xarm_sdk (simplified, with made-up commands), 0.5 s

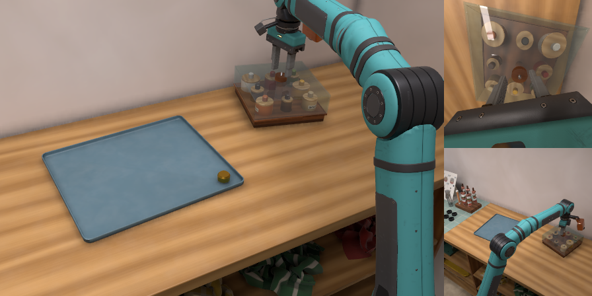R 859 92 130, 0 0 -100, 88 48 0, 47. Base. Camera -353 460 748, 80 -13 -59, -13 -99 4
arm.set_servo_cartesian([858.7, 91.8, 130.3, -179.9, 0.0, 118.7])
arm.set_gripper_position(363)
base.move(0.0, 0.0, 0.0)

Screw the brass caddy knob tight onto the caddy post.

arm.set_servo_cartesian([755.7, 156.0, 148.8, -179.8, 0.1, 131.1])
arm.set_gripper_position(333)
base.move(-0.1, -0.1, 0.0)
